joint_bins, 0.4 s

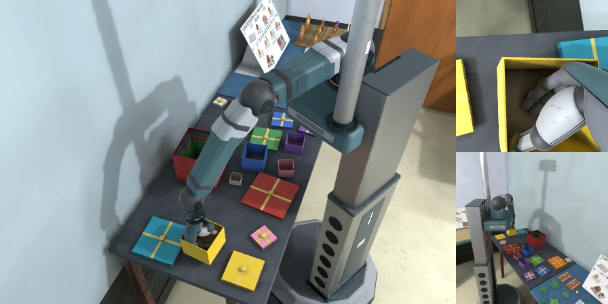R joints -82 88 57 35 15, 109 544 55, -23 -56 -80, 30 74 -60, 43, tips 16 5 125, 21 63 125, 4 63 125. Torso joints 905. Base. Camera -520 913 1213, 56 -42 -71, -63 -78 -4

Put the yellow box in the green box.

151 85 189 110 95 157 129 124 127 128 128 128 128 128 128 128 128 128 128
